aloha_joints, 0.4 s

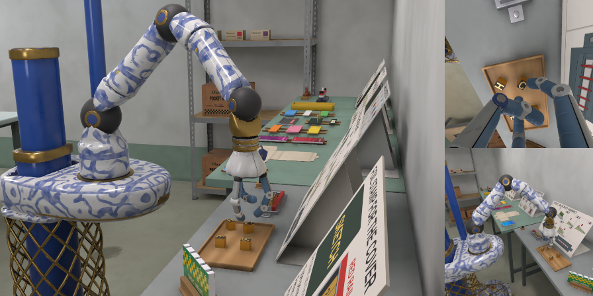R joints -11 38 -31 98 25 51 4, 534 -98 54, 0 1 -100, 82 -57 0, 35, tips 0 28 103, 21 12 146, -22 12 147. Torso joints 526. Base. Camera 945 -1113 467, -41 88 -23, 91 42 -2
[-0.191, 0.659, -0.544, 1.712, 0.429, 0.889, 0.068, 0.25, 0.000, 0.028, 0.103, 0.021, 0.012, 0.146, -0.022, 0.012, 0.147, 0.526, 0.000, 0.000, 0.000]

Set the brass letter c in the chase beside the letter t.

[-0.193, 0.683, -0.535, 1.726, 0.434, 0.851, 0.069, 0.25, 0.000, 0.028, 0.103, 0.021, 0.012, 0.146, -0.022, 0.012, 0.147, 0.526, 0.000, 0.000, 0.000]
